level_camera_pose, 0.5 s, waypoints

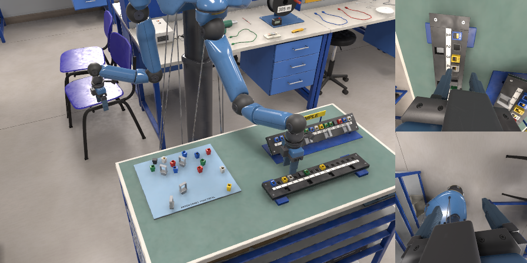R -573 1155 1724, 0 100 0, -53 0 85, 94. L 353 1059 1085, 2 100 -1, -28 1 96, 43. Base. Camera 1148, -2 62 78, 100 3 0
R357789681500600500447500585094 L588765521502600499472501596043 B500500500

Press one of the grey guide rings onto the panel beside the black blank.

L539766507501600496484504599043
